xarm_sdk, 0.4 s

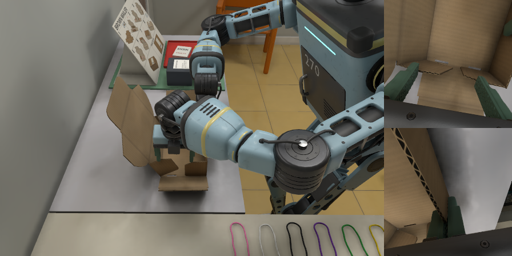R 459 28 39, 7 41 -91, -99 16 0, 3. L 568 104 91, 0 -14 -99, -99 17 -2, 86. Base. Camera 623 680 733, -13 -73 -67, -98 17 1
right.set_servo_cartesian([458.8, 28.2, 39.1, 179.9, 24.4, -99.4])
right.set_gripper_position(20)
left.set_servo_cartesian([567.5, 104.4, 91.1, -178.8, -7.7, -100.0])
left.set_gripper_position(661)
base.move(0.0, 0.0, 0.0)

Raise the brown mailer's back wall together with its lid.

right.set_servo_cartesian([461.4, 26.6, 29.2, 180.0, 24.1, -100.4])
right.set_gripper_position(0)
left.set_servo_cartesian([554.0, 107.5, 81.5, -180.8, -7.7, -99.7])
left.set_gripper_position(657)
base.move(0.1, 0.0, 0.0)
